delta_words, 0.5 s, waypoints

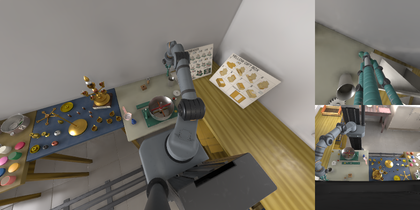R 108 698 881, 0 91 40, -3 -40 91, 29. Base. Head -22 58. Camera 823, 0 85 53, 100 0 0

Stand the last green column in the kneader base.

R right 7 up 89 near 64 tipnear 5 cw 19 tipleft 4 close 9 B500500500 E501499
